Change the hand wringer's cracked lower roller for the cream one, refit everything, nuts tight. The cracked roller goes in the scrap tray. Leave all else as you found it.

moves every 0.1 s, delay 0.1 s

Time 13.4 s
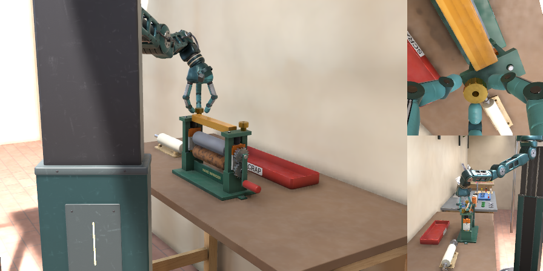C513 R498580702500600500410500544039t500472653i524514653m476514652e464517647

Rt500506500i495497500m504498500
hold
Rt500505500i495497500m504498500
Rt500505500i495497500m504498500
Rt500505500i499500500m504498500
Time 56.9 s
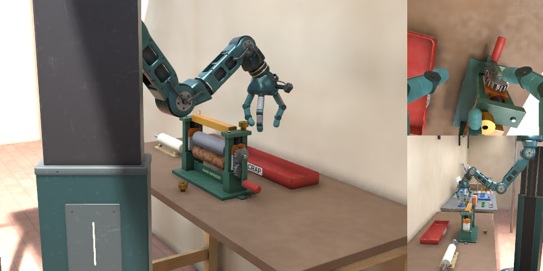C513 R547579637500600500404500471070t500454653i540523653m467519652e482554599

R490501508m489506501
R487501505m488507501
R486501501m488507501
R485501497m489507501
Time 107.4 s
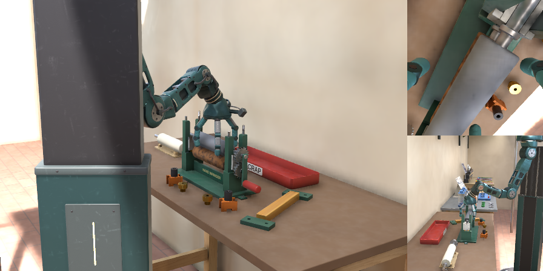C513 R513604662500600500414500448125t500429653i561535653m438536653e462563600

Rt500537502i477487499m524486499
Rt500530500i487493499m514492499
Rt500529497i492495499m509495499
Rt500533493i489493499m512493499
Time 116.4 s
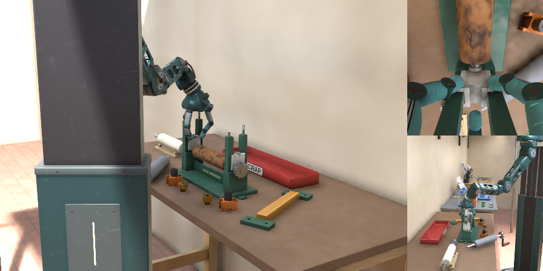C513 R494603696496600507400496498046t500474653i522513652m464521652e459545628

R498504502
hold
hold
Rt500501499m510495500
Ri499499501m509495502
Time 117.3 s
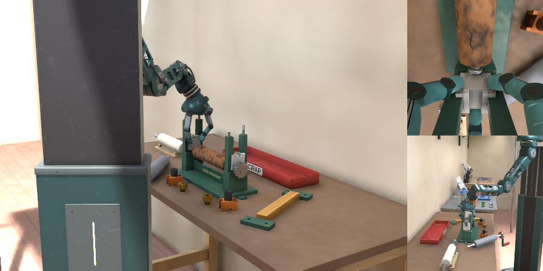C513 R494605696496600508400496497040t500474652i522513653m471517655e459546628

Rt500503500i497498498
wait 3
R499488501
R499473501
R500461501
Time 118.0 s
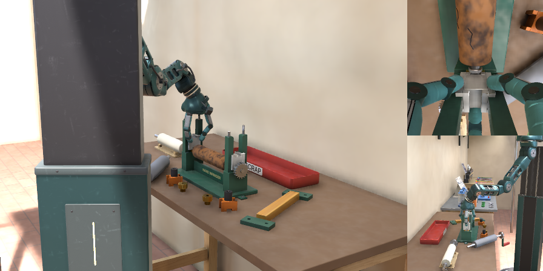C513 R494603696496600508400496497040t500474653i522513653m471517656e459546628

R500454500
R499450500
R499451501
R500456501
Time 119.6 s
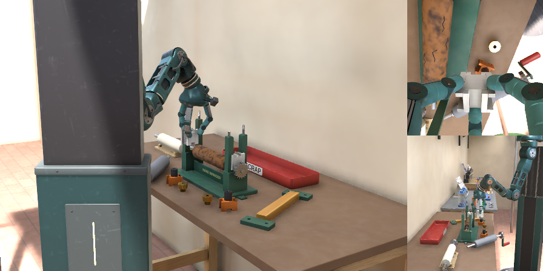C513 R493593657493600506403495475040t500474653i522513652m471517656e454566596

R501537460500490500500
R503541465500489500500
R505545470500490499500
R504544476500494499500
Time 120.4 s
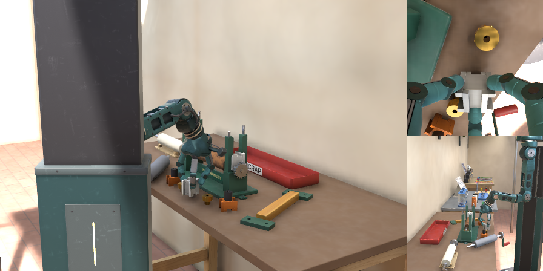C513 R494626631492600505411495455040t500474653i522513652m471517656e441571570

hold
hold
Rt500500499i499500500m494504500
Rm489506500
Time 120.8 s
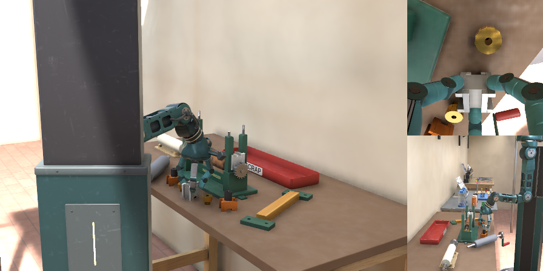C513 R494628631493600506411496455040t500474653i522513652m471517656e440571569

Rt500500498m488507500
Rt500500499
Rm499500498
Rt500500501m504498498
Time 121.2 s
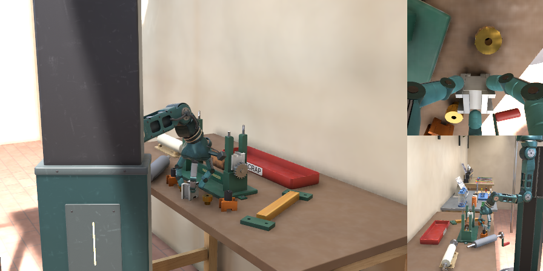C513 R495628631493600506411496455048t500475651i522513652m460523656e440571569

R500500500
hold
hold
hold
R501500499
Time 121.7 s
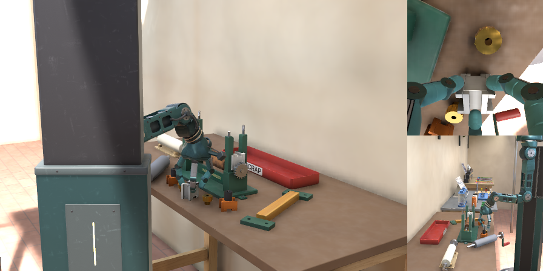C513 R495628631493600506411496455045t500475652i522512652m464521654e440571569

R502497498
R502487498
R501475499m500500499
R503462499500504500500
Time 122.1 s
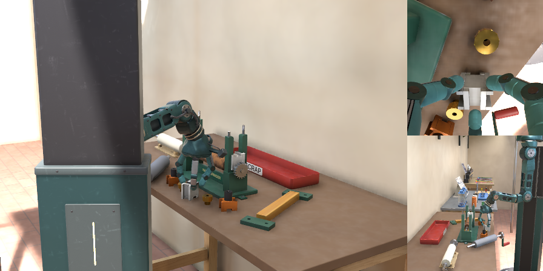C513 R495624631493600506411496455045t500475652i522512652m464521654e440571569

R506454497500509500500
R512452494500514499500
R517454493499516500500
R524456494499515500500
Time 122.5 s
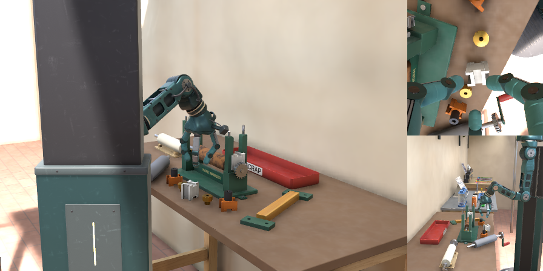C513 R499604629495600507405498470045t500475652i522512652m464521653e443571572

R530459497500514500500
R536465502500512500500
R540471508499510501500
R541482517499507501500
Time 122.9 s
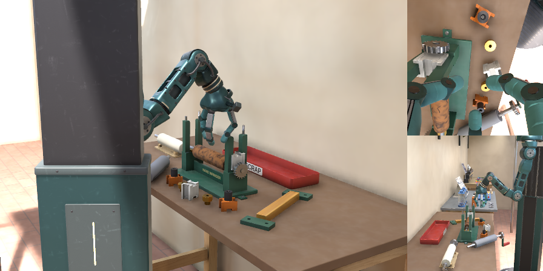C513 R513588628496600508401497489045t500475652i522512652m464521653e455568584

R540493523499505501500
R532504521499504500500
R520513515500503500500
R509523508
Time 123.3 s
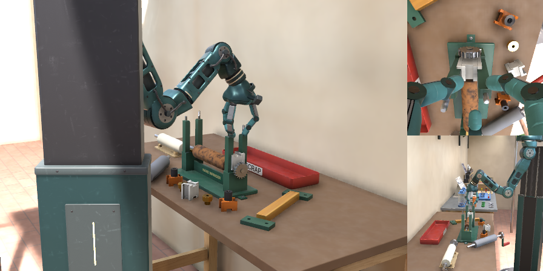C513 R528586637495600507400495497045t500475652i522512652m464521653e470562595

R502531503
R499535500
R499533499500500499500
R500524500
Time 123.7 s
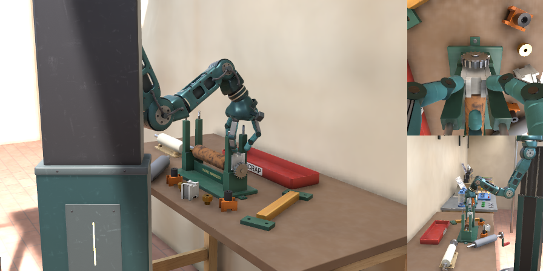C513 R529599638495600508400495497045t500475652i522512652m464521653e468563593

R499516501
R499508502
R498503502
Ri501500500
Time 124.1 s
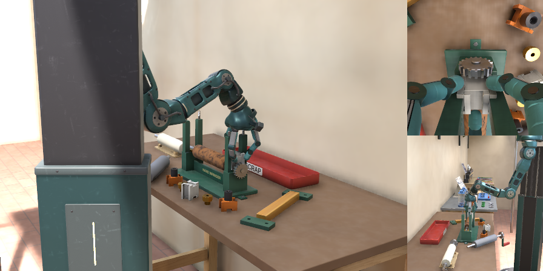C513 R529606638495600507400496497045t500475652i522512652m464521653e466564592

hold
Ri501501500
Rt500501500
Rm509495499
Rm510494501
Ri499500501m510494501
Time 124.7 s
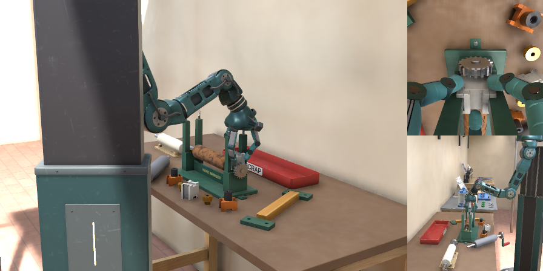C513 R529605639496600507400496497045t500474653i523513652m465520653e466564592

Rt500502499m510494500
Ri498499500m511494499
Rt500503499i497498499m512493498
hold
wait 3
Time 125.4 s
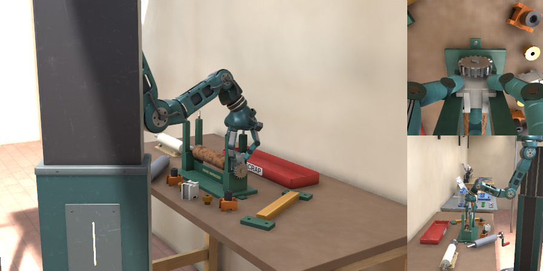C513 R529605639495600508400496497040t500474653i523513653m471517655e466564592

R500488500
R500474500
R500462501
R500455501
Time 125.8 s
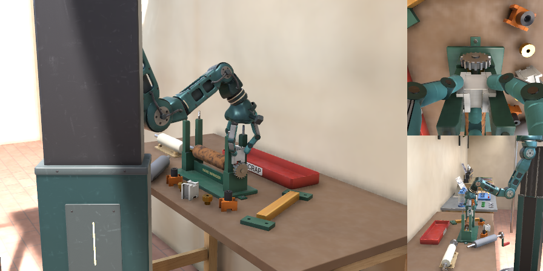C513 R529598639495600507400496497040t500474653i523513653m471517656e467564593

R500452500
R500453500
R500456500
R501460500
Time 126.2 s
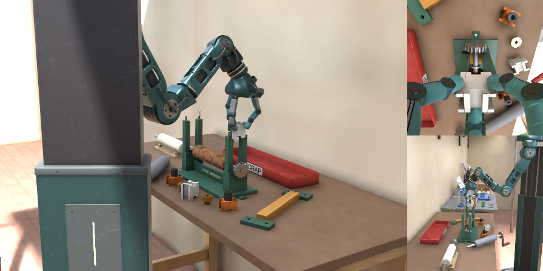C513 R529578639496600508400496497040t500474653i523513653m471517656e473560598

R507471496500503500500
R514484490500505500500
R522502485500507501500
R527517482500509501500
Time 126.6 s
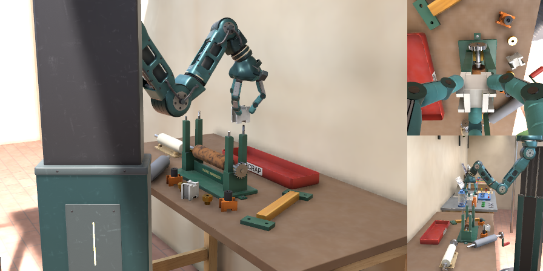C513 R533568636496600508400496502040t500474653i523513653m471517656e479555602

R525532484500510500500
R520543487500510499500
R515550491500509499500
R511551493500509499500
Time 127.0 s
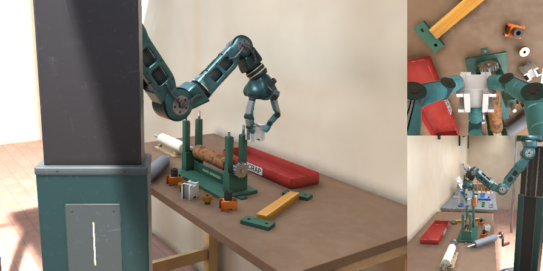C513 R543583629497600508402495517040t500474653i523513653m471517656e480557597

R509552495500510499500
R508552496500510500500
R508552497500512500500
R507552497500513499500
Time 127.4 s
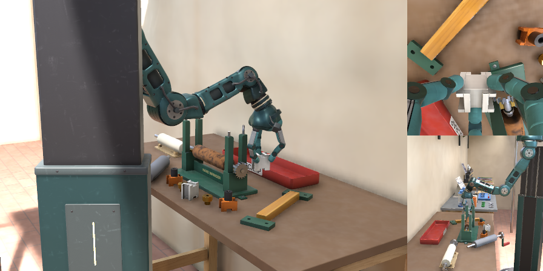C513 R547606627497600509405495531040t500474653i523513653m471517656e477559593

R505547499500512499500
R503540500500510499500
R501527500500506499500
R499517500
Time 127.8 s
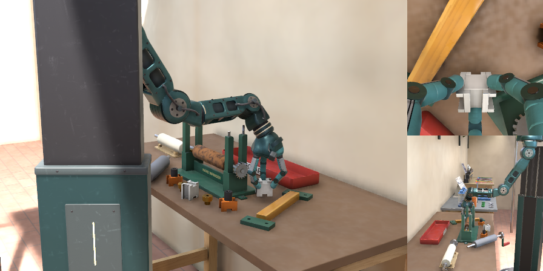C513 R549625627499600509412495547040t500474653i523513653m471517656e479558594

R500507500
hold
hold
hold
Rt500487500i510506500m490506500
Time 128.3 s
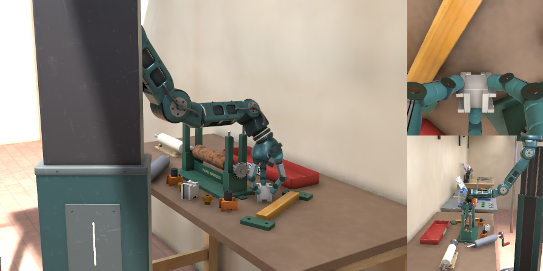C513 R549628627500600509412495547040t500474653i522513653m471517656e479558595

Rt500486499m488507500
Rt500487498i509505499m487507500
Rt500490499i508505499m490506498
Rt500498501i504502500m497502498
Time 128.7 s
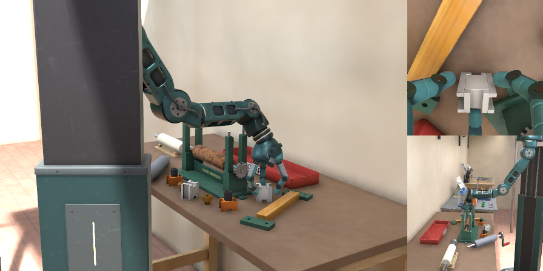C513 R549628627500600509412495547062t500462652i531518653m462522656e479558595

Rt500501501i502501500m500500497
Rm502499498
hold
Rt500501500
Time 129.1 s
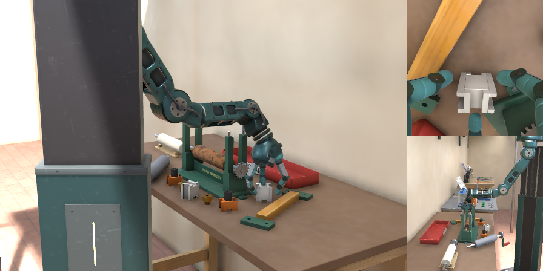C513 R549628627500600509412495547067t500461652i534520653m460523653e479558595

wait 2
R500486500t500492500i506504500
R499471501t500487500i511506500m495503500
R496459505t500482500i515509500m490506500
R492452510500499500500t500482500i517510500m485508500
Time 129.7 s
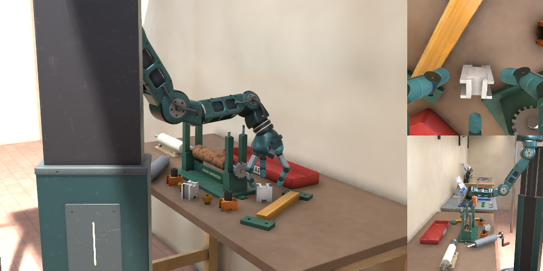C513 R549619627500600509412496547079t500452652i541524653m458524653e478558594

R490449514500498500500t500482500i517510500m484509500
R487449517500497501500t500485500i514508500m487508500
R484451520500496501500t500491500
R482453522500494501500
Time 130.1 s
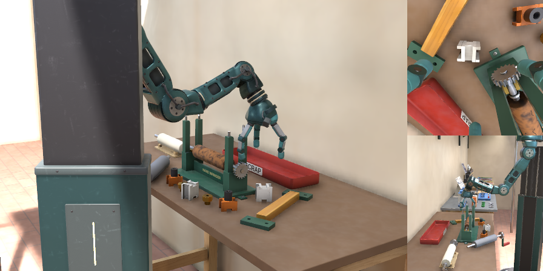C513 R544597633500600509410496544121t500431653i560534653m441534653e478558597

R477457525499489500500
R472464527498484500500
R468480530498477500500
R464497532498472499500
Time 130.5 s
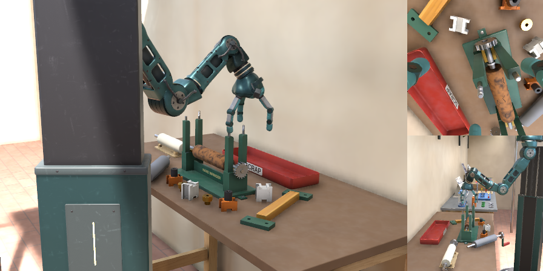C513 R534580645499600508404497526125t500429653i562536653m439535653e477555604

R464514532498469498500
R466526531498467498500
R468534528498467499500
R472539524498469499500
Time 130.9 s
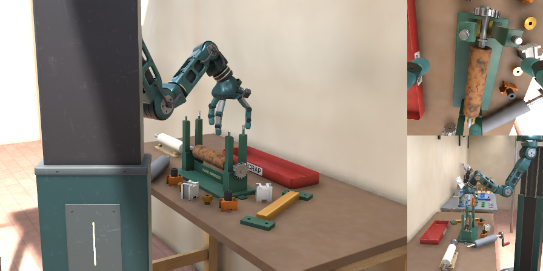C513 R518587658499600503402500479125t500429653i562536653m439535653e468558606

R481541517499476499500
R490541509499483499500
R496540503
R499538501501498500500
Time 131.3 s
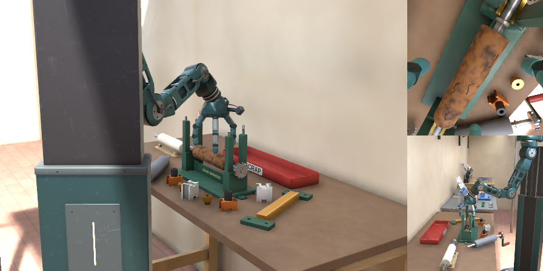C513 R511605665500600499414500448125t500429653i562536653m439535653e462562602

R500529500
R501518500
R500508499
hold
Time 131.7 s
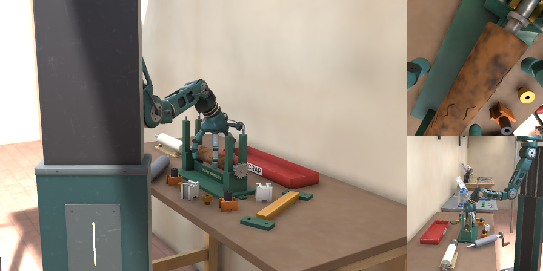C513 R511616665500600500415500448125t500429653i562536653m439535653e460563600

R500500500
hold
Rt500511500i492495500m510494500
Rt500536500i475486500m525486500
Rt500536503i475486500m524486500
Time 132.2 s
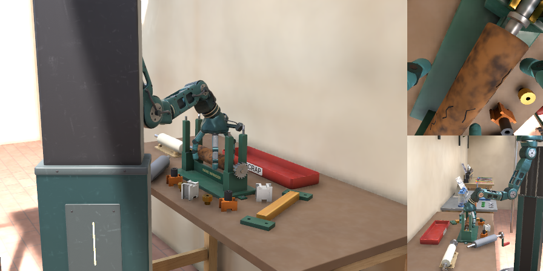C513 R511616665500600500414500448116t500434653i558534653m443533653e460563600

Rt500532501i481489499m517490499
Rt500529498m508495499
Rt500531495i491495498m510494498
Rt500534492i487493498m513492498
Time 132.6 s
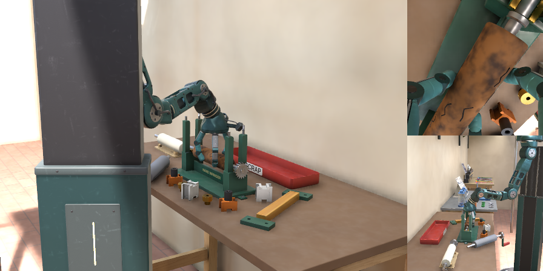C513 R511616665500600500414500448067t500465657i540523653m460523653e460563600

Rt500537488i483490496m517490496
Ri480488495m521488495
Ri476486493m524486493
Ri473485492m527485492
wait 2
R500488500
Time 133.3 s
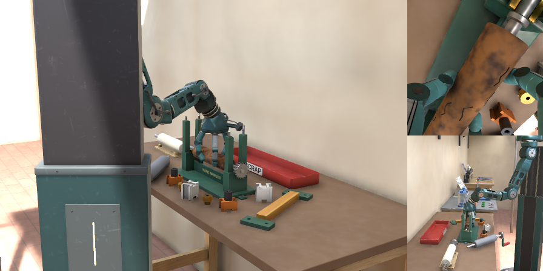C513 R511616665500600500414500448065t500466659i538522653m462522653e460563600

R500473500
R501457502
R501447501
R500444500
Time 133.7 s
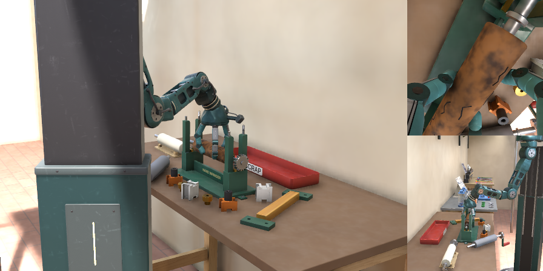C513 R511607665500600500414499448063t500465659i537521653m463521653e461563601

R500446500
R501448501
R501449501
R500455500501500499500
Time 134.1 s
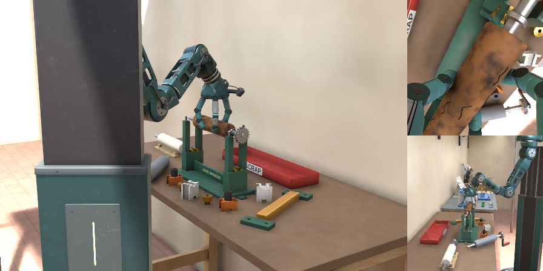C513 R511585665500600500414500448063t500465659i537521653m463521653e465559607

R500464498502499497500
R502475492503497496500
R505485488504495495500
R506497487504494495500
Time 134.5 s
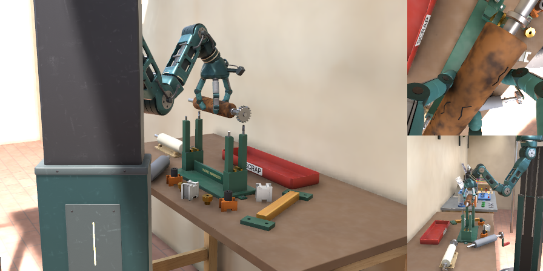C513 R512570664504600502416504446063t500465659i537521653m463521653e467556610

R504504490503495496500
R502503495502498498500
hold
hold
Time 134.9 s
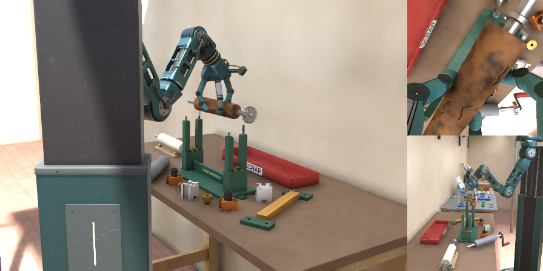C513 R514572660509599506420511441063t500465659i537521653m463521653e466559605

hold
hold
B508500495
B520500487
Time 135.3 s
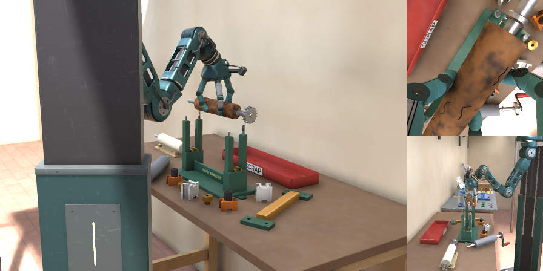C513 R514572660509599507420511442063t500465659i537521653m463521653e466559605

B535499478
R500500505 B546499471
R501500505500500500500 B555498467
B559498464
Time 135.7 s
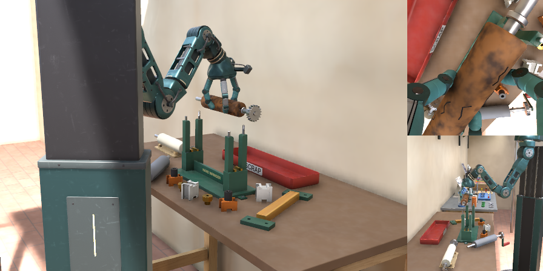C513 R520571668509599507416511446063t500465659i537521653m463521653e469559617

B560498463
B557498465
B551498469
R499497498 B541499476
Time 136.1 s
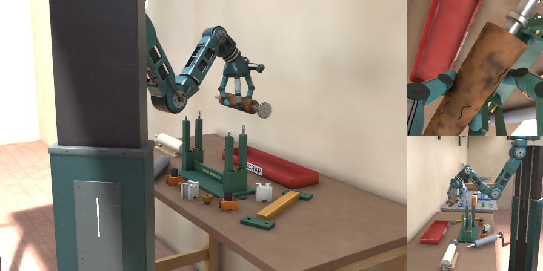C513 R534572685510599505411511456063t500465659i537521653m463521653e477560639

B528499484
R497496497 B513500492
hold
hold
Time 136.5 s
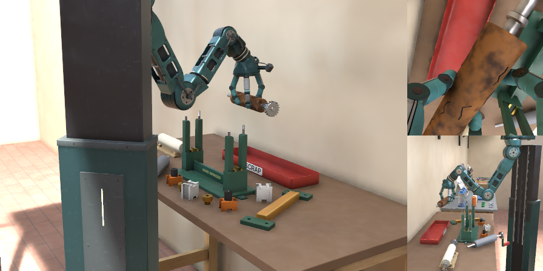C513 R541572695510599504409511461063t500465659i537521653m463521653e482560650

hold
hold
hold
hold
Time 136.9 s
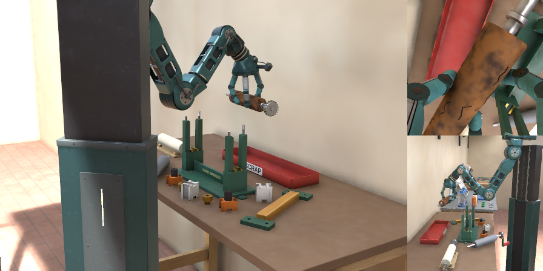C513 R540571692510599505409511461063t500465659i537521653m463521653e481560650

hold
hold
hold
R504508502
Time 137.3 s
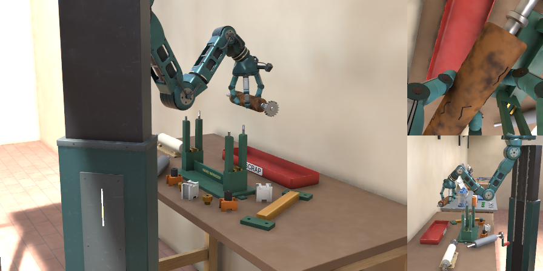C513 R541572693510599505409511461063t500465659i537521653m463521653e481560650

R510520506501499499500
R515531507502499498500
R519537508502498497500
R520540508502498496500
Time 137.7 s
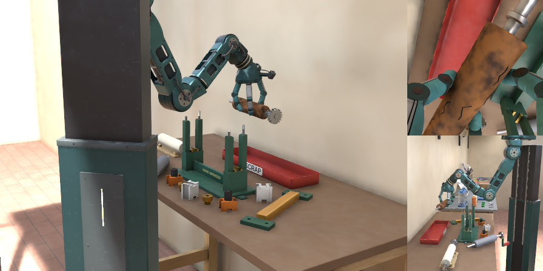C513 R545580695511599506409513460063t500465659i537521653m463521653e480561648

R520540508503498496500
R521540508503497496500
R521541508503497497500
R519541508503497497500
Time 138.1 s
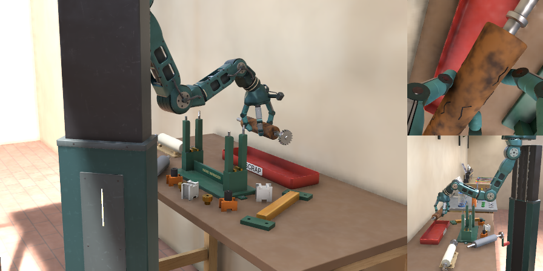C513 R554599699515598508411518457063t500465659i537521653m463521653e480562646

R517540507503498497500
R511539504502499497500
R505535502
R500528501
